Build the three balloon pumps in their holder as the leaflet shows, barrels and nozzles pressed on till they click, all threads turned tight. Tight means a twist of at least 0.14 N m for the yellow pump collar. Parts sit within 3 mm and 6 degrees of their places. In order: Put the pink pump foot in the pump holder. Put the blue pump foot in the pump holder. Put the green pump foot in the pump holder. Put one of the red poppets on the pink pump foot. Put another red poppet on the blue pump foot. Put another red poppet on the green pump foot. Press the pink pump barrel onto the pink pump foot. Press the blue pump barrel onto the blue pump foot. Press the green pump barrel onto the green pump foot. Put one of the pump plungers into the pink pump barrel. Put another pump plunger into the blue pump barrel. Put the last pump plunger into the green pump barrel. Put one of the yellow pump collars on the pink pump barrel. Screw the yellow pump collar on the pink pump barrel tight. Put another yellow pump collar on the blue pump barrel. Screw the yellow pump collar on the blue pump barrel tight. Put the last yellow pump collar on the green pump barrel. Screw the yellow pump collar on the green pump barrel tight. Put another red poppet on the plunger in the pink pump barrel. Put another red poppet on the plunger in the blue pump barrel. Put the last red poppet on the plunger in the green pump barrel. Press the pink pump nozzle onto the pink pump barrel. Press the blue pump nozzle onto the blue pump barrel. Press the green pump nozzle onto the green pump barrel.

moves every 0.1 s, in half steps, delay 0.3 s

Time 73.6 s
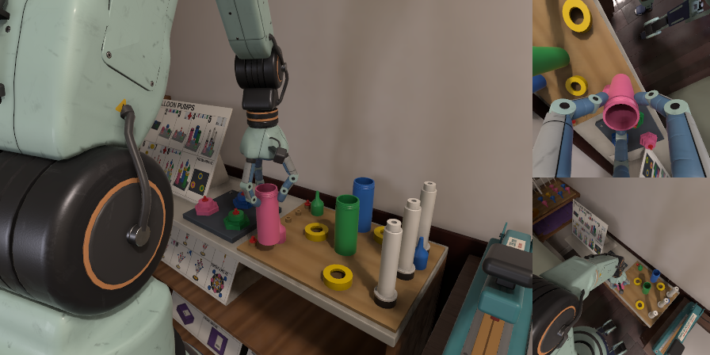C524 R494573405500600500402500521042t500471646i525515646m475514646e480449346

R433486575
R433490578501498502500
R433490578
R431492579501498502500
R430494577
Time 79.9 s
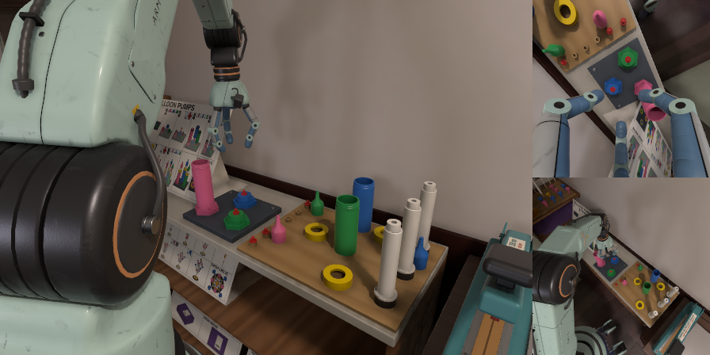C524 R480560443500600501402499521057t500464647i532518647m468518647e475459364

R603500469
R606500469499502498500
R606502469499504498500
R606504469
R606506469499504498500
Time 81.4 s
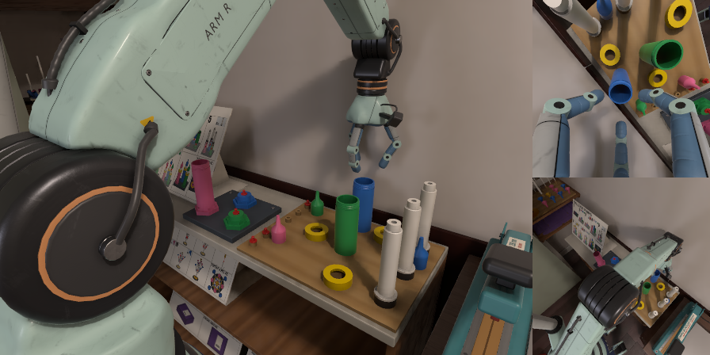C524 R553569422500600500404500528057t500464647i532518647m468518647e506469359

hold
hold
hold
hold
R500522500
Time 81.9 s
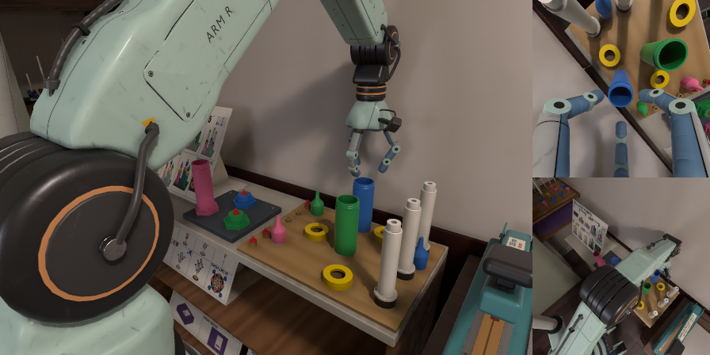C524 R553571422500600500404500528057t500464647i532518647m468518647e506470360

R501546502
R501554502
R500550500502500499500
R500534500
R500518500
hold
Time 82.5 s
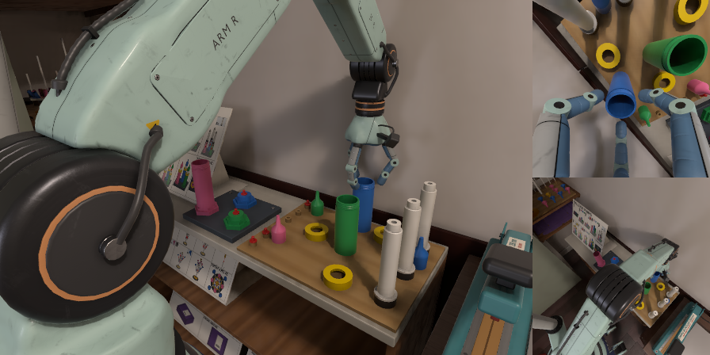C524 R553582422500600500404500528057t500464647i532518647m468518647e508474363

Rt500505500i495498500m504498500
R500502500
Rt500505500i495498500m504498500
Rt500505500i496497500m504498500
Ri497498500m504498500
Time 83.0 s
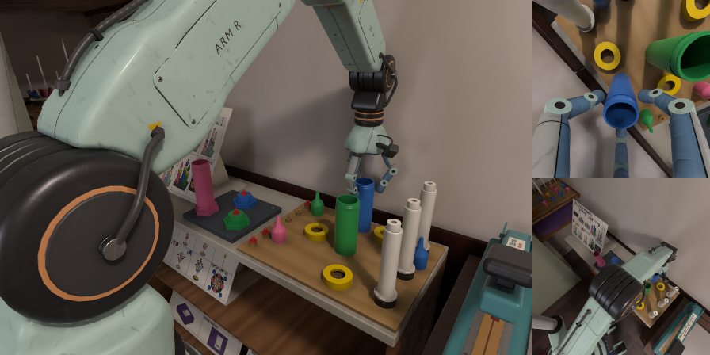C524 R553584422500600501404500528053t500466647i530517647m469517646e509475363

Rt500501500i499499500m501500500
Rt500512495i485491493m514492494
R498498501t500522490i473484485m526485486
R498480501t500523490i472483484m528484485
R492458502t500521491i473484486m526484486
R471442513t500521491
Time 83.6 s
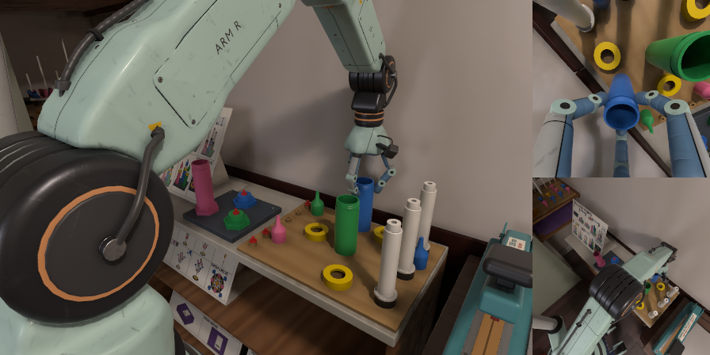C524 R553584422500600501404500528043t500471646i525515646m474515646e509475363

R446438526
R426446536i474485486
R412458544498498501500
R407472546
R405480547
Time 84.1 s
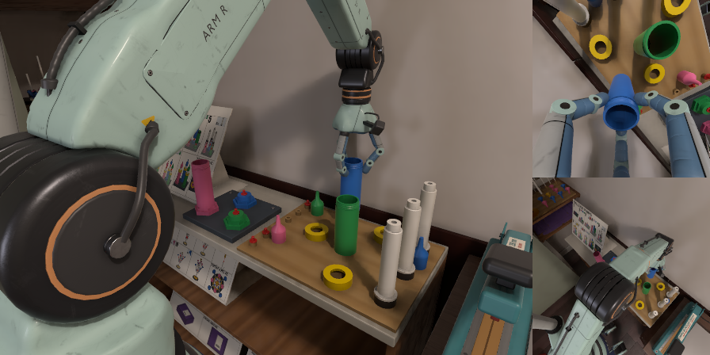C524 R545571426501600501404501528042t500472646i524515646m474515646e503469361

R405484547
R405486547
R404488546
R402490546
R405492547501498502500
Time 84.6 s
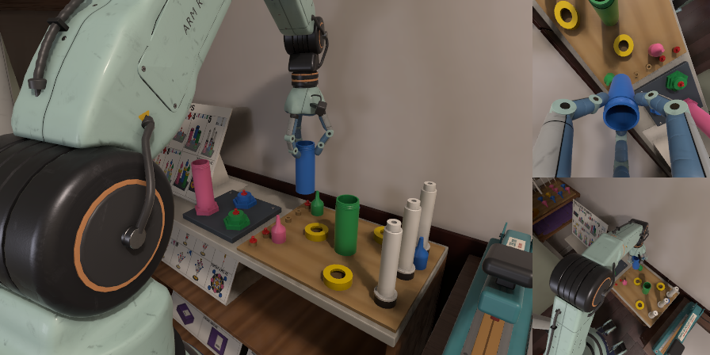C524 R519565439501600500404501527042t500472646i524515646m474515646e491465365

R403498548
R407506546
R416514542
R441522529
R464528517
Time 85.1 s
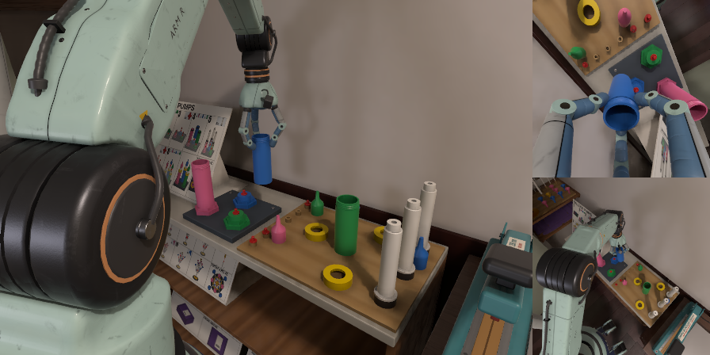C524 R489563453500600500404500527042t500472646i524515646m474515646e478468373

R484524508
R496520502
R500512500
R500506500
R500504500
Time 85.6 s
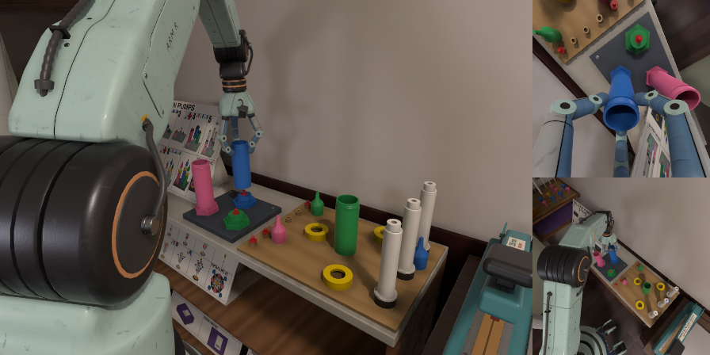C524 R480570458500600500404500527042t500472646i524515646m474515646e474472378

hold
hold
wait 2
R503510501
R504518500
R504520498
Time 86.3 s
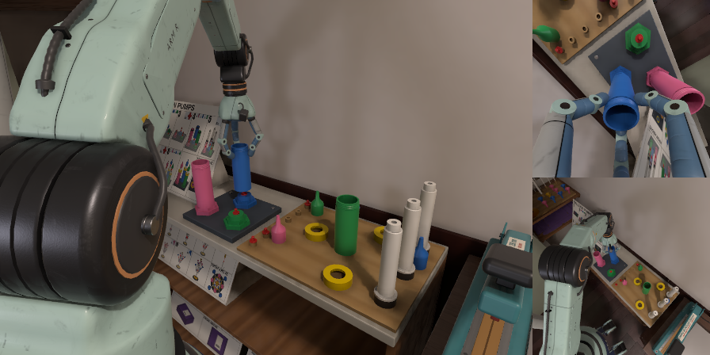C524 R480571458500600500404500527042t500472646i524515646m474515646e474473378

R502516499
R500512500
R500508500
R500508500i475485487m525484487
R500508500
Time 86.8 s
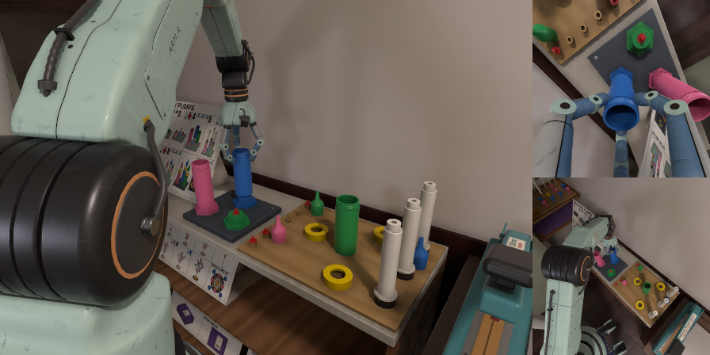C524 R481575457500600500404500526042t500472646i524515646m474515646e475474379

R500506500
hold
hold
R500510500
R500516500
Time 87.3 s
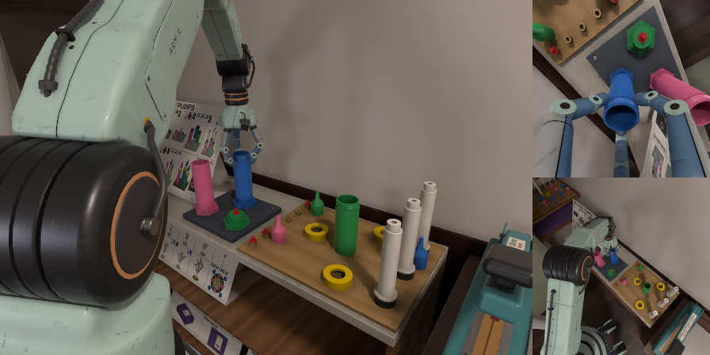C524 R481576458500600501404500526042t500472646i524515646m474515646e475475380

R500520500
R500520500
R499522498
R499524498i475484487m527484486
R500522500t500522491i474484486
hold
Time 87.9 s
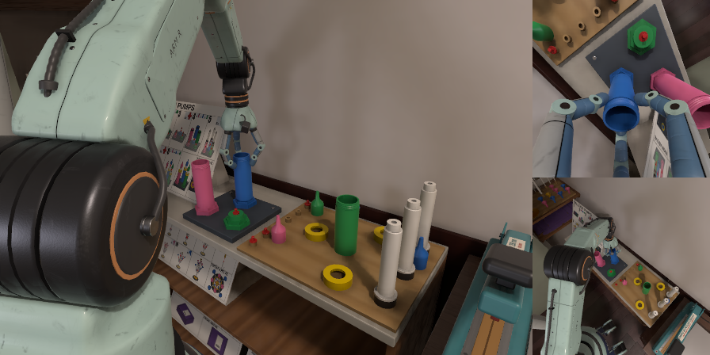C524 R481578458500600501404500526042t500472646i524515645m474515646e475476380

hold
R500520500
R500522500
hold
R500524500
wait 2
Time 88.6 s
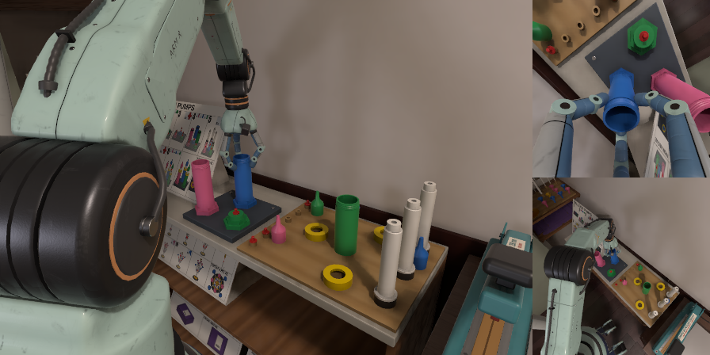C524 R481579458500600501404500527041t500472646i524515645m474515645e475476380

R500512500t500517493i479487490m521488490
R500504500t500506498i492495498m508496498
R500504500t500499500i501500500m499500500
R502504499t500497500i502501500m498501500
Rt500495500i504502500m496502500
Rt500493500i506503500m495503500
Rm495503501
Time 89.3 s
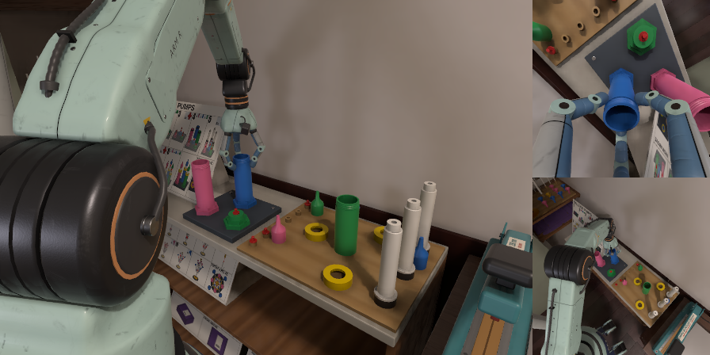C524 R481579457500600501404500527046t500470646i526516646m472516646e475476380

Rt500497501i504501501m498501501
R500486500
R498464501
R504444495
R516430483
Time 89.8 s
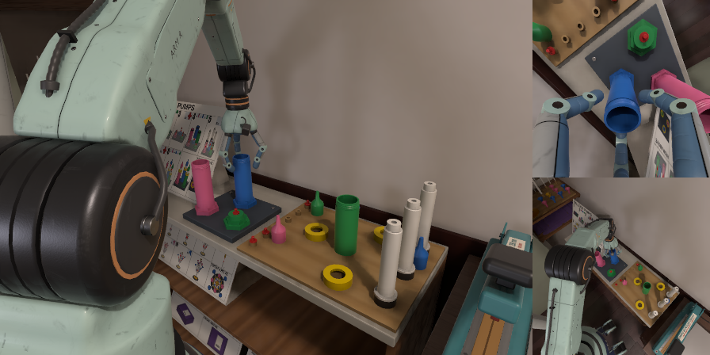C524 R481578457500600500404500527059t500463647i532518646m468519647e475476380

R534434466
R554450447500502500500
R565468434
R569480430498504501500
R571492429
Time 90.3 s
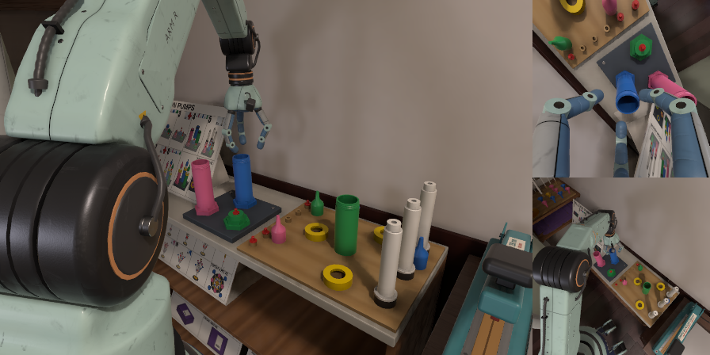C524 R488562450500600501404500527058t500463647i532518647m468519647e478465370

R571498429497502499500
R572502431499502498500
R571504429499502498500
R573504428499504498500
R573506428
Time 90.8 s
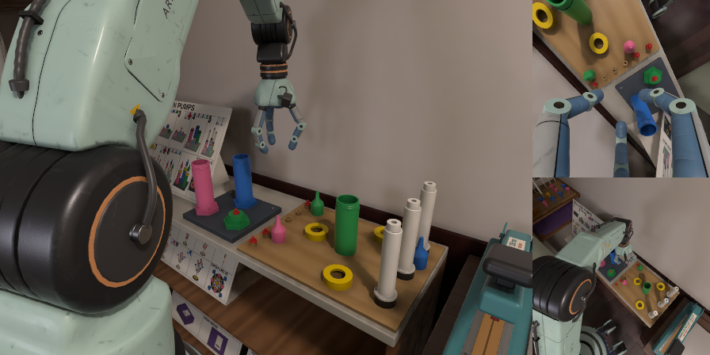C524 R508560431500600501404499529058t500463647i532518647m468519647e484457357

R573510428
R572512431498502501500
R567518434498504501500
R561524439
R547528455499502498500
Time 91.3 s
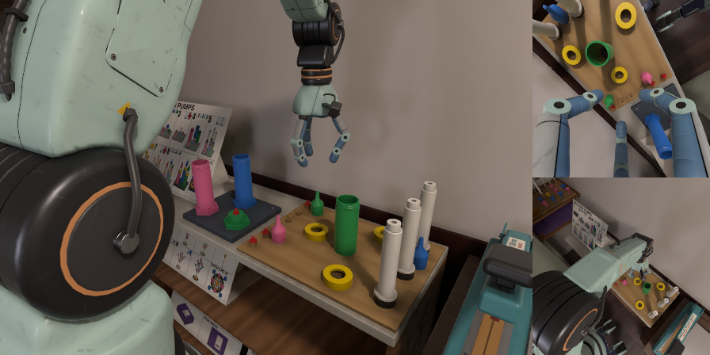C524 R528562411500600501405499532058t500463647i532518647m468519647e491453347

R526530473
R510528488
R503520496
R502514499
R500510500
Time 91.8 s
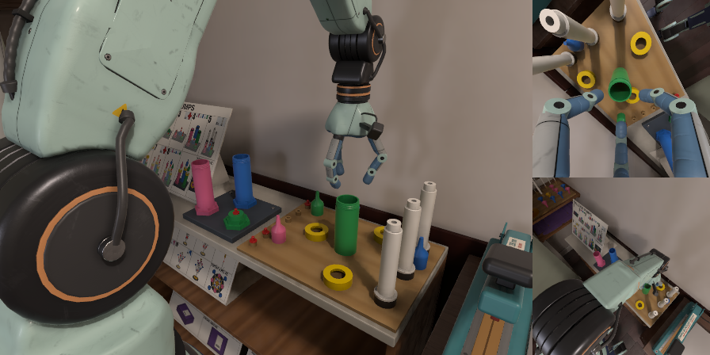C524 R538568401500600500406499533058t500463647i532518647m468518647e495454345

hold
hold
hold
hold
hold
hold
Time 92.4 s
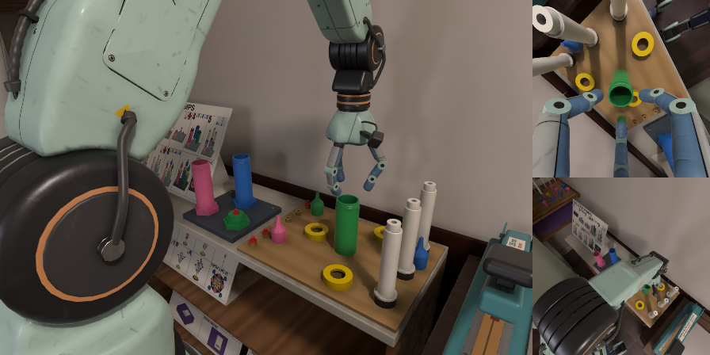C524 R539571400500600500406500533058t500463647i532518647m468518647e497455346

R500524500
R500546500
R501554502
R501548502
R500534500
R500518500
hold
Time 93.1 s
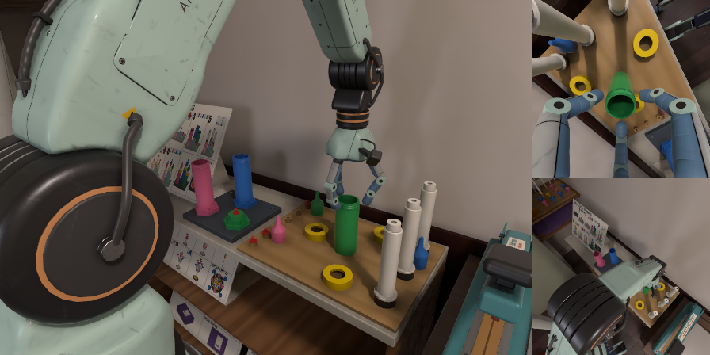C524 R539582401500600500406500533058t500463647i532518647m468518647e500460351

R500502500t500506500i495498500m504498500
hold
R499502498t500506500i495498500m504497500
Rt500505500i495497500m504497500
Rm504497500
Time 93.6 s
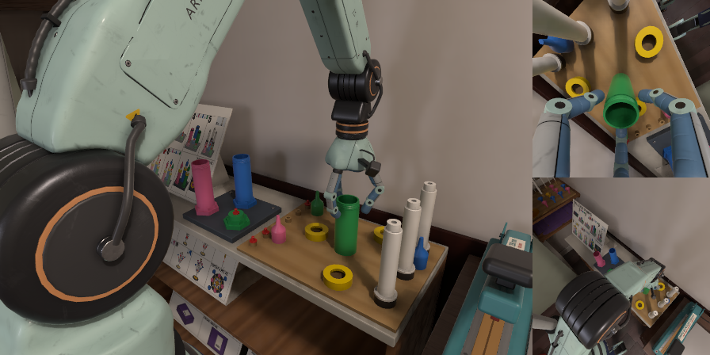C524 R539584401500600500406500533054t500466647i530517647m469518647e501461352

Rt500505498i495497498m506497498
Rt500514495i484490493m517491493
R500498500t500520492i476486488m524486488
R498480501t500518492i478487489m522487489
R493458504t500517493m521488490
R470444516t500515494i479489491m520488491
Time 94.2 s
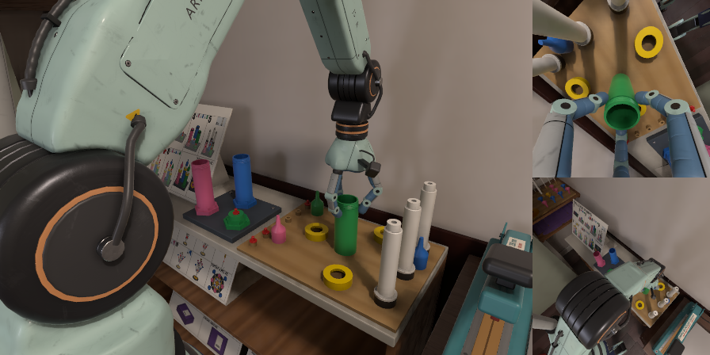C524 R539585400500600500406500533043t500472646i526515646m474515646e501461352

R442440528i479488490
R423450538
R412462544
R409470545
R407476546
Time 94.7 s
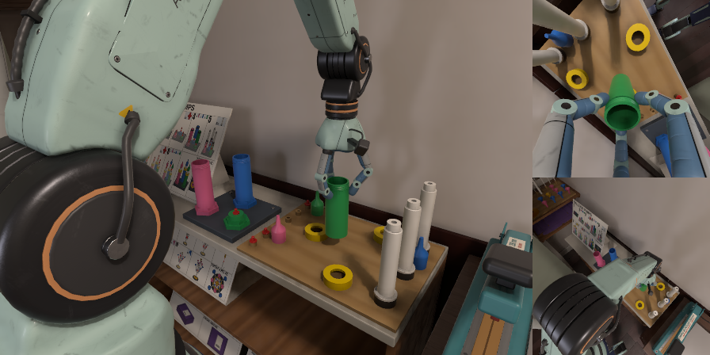C524 R530572405500600500406500533042t500472646i526515646m474515646e492454348

R407480546
R405484547
R404488546
R404492546
R409500545
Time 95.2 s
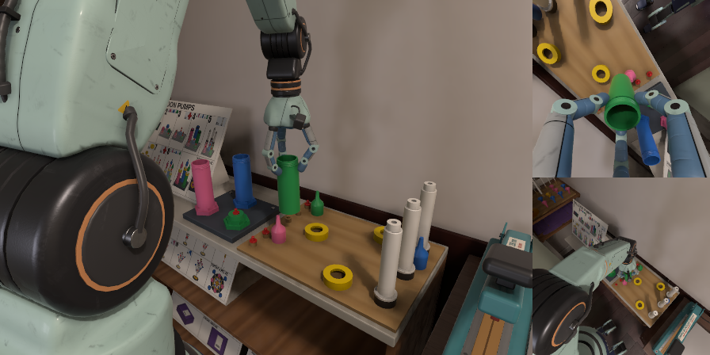C524 R507565416501600500406501533042t500472646i526515646m474515646e483452349

R416512542
R439522530
R465526516
R486522507
R496518502
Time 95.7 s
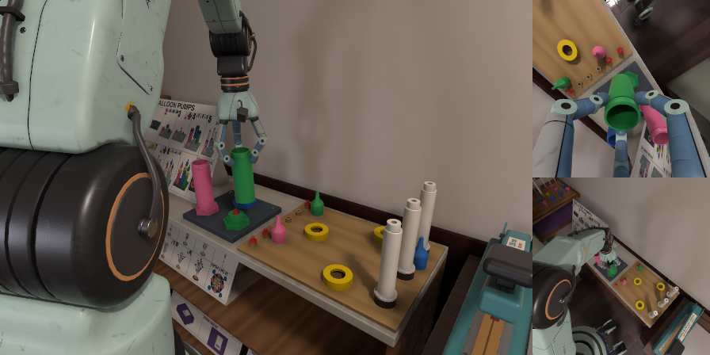C524 R481564428500600500406500533042t500472646i526515646m474515646e475454356

R500514500i478489490
R500508500
hold
hold
hold
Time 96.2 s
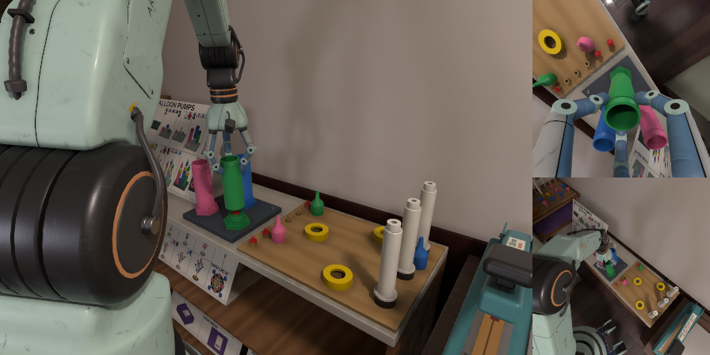C524 R476570431500600500406500533042t500472646i525515646m474515646e474456360

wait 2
R502510499
R502520499
R503520501
R500516500
R500512500
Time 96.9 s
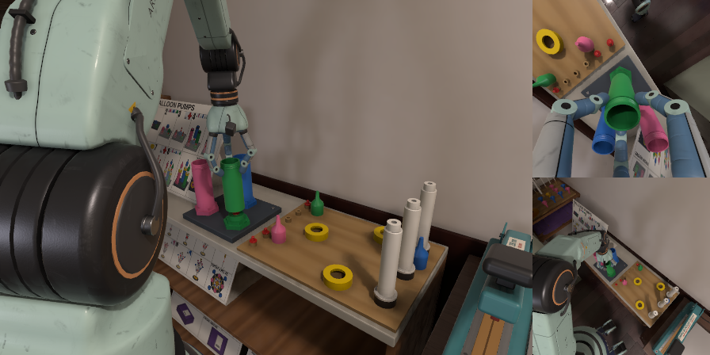C524 R476572431500600500406500533042t500472646i525515646m474515646e474457361

R500508500
R500508500
R500510500m521489491
hold
hold
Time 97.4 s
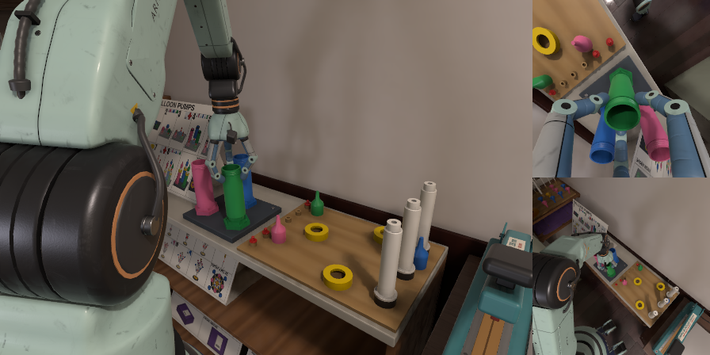C524 R476576431500600500406500533042t500472646i525515646m474515646e474458363

hold
R500510500
R500516500
R500518500
R500520500
R499522498t500516494i478488490m522489490
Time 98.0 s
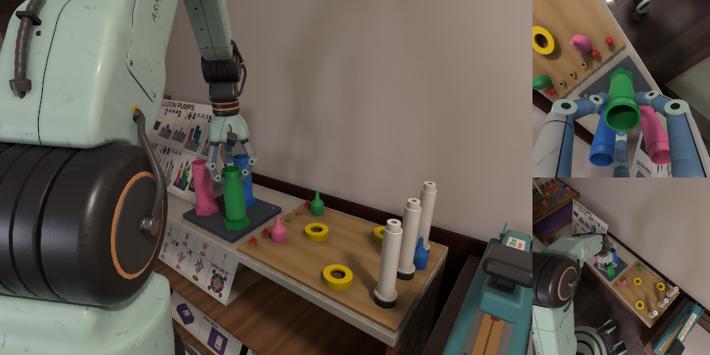C524 R476577431500600501406499533042t500473646i525515646m474515646e474459364

R499522498t500517493i478487490m522487490
R500518500t500518493i477486489m523487489
hold
Rt500519492i476486488m524487488
Rm524486488
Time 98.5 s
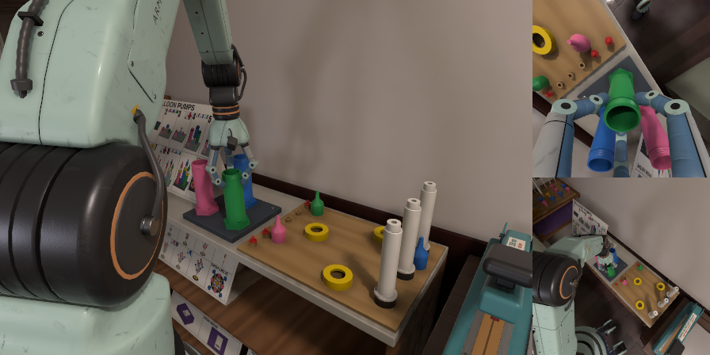C524 R477579431500600501406499533042t500473646i525515646m474515645e474460365

hold
Rt500520491i474485487m526486487
Rt500516494i480488491m520489491
R500510500t500506498i493496498m507496498
R500504500t500499500i501501500m499500500
R500504500t500497500i502501500m498501500
R500504500t500495500i504502500m496502500
Rt500493500i505503500m495504500
Rt500494501i504503501m495504501
R500494500m498502501
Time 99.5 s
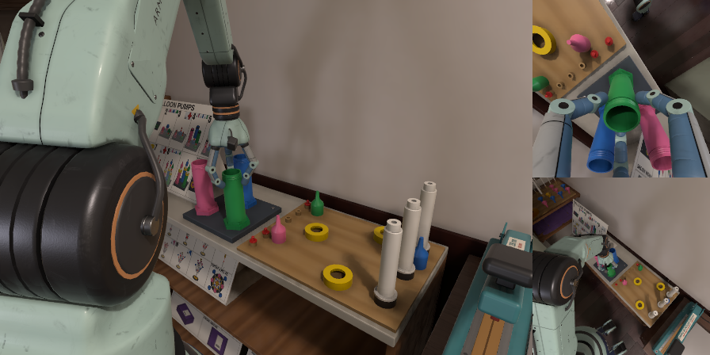C524 R476579431500600500406500533048t500469646i528516646m471516646e474460365

R500474500
R501450497
R511430487500502500500
R526420475500504500500
R545430456500506500500
